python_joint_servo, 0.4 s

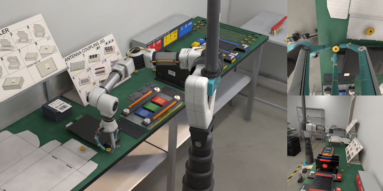R joints 85 1 -97 87 -103 87 -52, 428 153 14, 8 -7 -99, 76 -65 11, 34, tips 0 -23 199, 21 12 200, -20 12 200. Torso joints 337. Base. Camera -357 1533 1368, 33 -77 -55, -92 -39 0
arm.servo_j([1.483, 0.021, -1.688, 1.524, -1.793, 1.515, -0.906])
arm.gripper.move(0.034)
arm.move_thumb(0.000, -0.023, 0.199)
arm.move_index(0.021, 0.012, 0.200)
arm.move_middle(-0.020, 0.012, 0.200)
torso.move(0.337)
base.move(0.000, 0.000, 0.000)

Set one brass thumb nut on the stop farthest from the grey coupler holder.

arm.servo_j([1.467, 0.019, -1.700, 1.512, -1.807, 1.498, -0.912])
arm.gripper.move(0.035)
arm.move_index(0.021, 0.013, 0.199)
arm.move_middle(-0.021, 0.012, 0.199)
